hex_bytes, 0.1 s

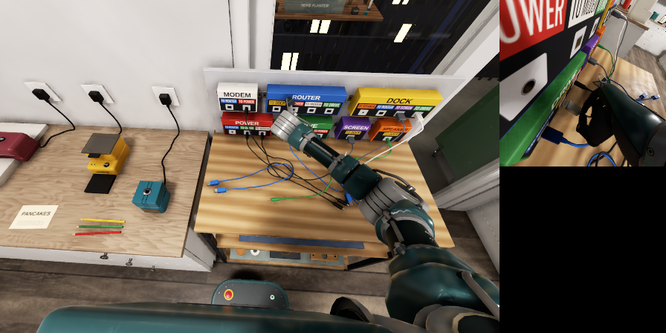R 203 621 481, -3 96 29, 100 4 -2, 0, tips 17 40 106, 19 55 108, 7 45 63, -10 43 56, -22 42 51. Base. Head 3 57. Camera 665, 0 84 54, 100 0 0

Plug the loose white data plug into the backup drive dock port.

809804802800800800FFF800800800800800800800800800800800800800800800800800800800800
